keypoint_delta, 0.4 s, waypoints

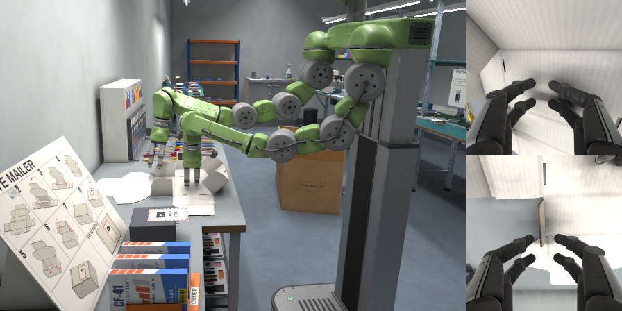R -293 420 1430, -17 99 -2, 12 0 -99, 32, tips 18 -24 146, 18 24 146, -18 23 147, -18 -23 147. L -143 460 1347, -5 92 38, 9 38 -92, 20, tips 18 14 143, 18 -22 147, -18 -22 147, -18 15 144. Base. Camera 478, 1 26 97, 100 -3 0

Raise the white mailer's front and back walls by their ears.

R499501500502500485499499515t500508500i500492500m500492500r500508500 L502511501504504493502498507t500508504i500500500m500500500r500507503 B500500500
